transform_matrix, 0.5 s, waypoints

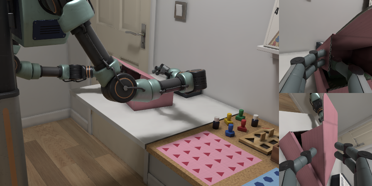R 489 -141 143, -11 96 -24, 49 26 83, 38, tips 0 -28 145, 12 27 146, -12 27 147. L 478 107 112, 88 -47 3, -47 -88 5, 0, tips 0 10 145, 12 -7 147, -12 -7 147. Base. Camera -291 -1184 561, 52 78 -35, 84 -55 3
right matrix: -0.864 0.492 -0.111 0.489 0.026 0.264 0.964 -0.141 0.503 0.830 -0.241 0.143; gripper: 0.038; thumb: 0.000 -0.028 0.145; index: 0.012 0.027 0.146; middle: -0.012 0.027 0.147
left matrix: -0.003 -0.468 0.884 0.478 0.055 -0.883 -0.467 0.107 0.998 0.047 0.029 0.112; gripper: 0.000; thumb: 0.000 0.010 0.145; index: 0.012 -0.007 0.147; middle: -0.012 -0.007 0.147
base: 0.000 0.000 0.000

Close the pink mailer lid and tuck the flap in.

right matrix: -0.856 0.515 0.039 0.457 0.158 0.189 0.969 -0.113 0.492 0.836 -0.243 0.141; gripper: 0.037; thumb: 0.000 -0.027 0.146; index: 0.012 0.028 0.147
left matrix: -0.002 -0.469 0.883 0.477 0.058 -0.882 -0.468 0.108 0.998 0.050 0.029 0.112; thumb: 0.000 -0.002 0.140; index: 0.012 -0.006 0.146; middle: -0.012 0.004 0.142
base: 0.000 -0.001 -0.001
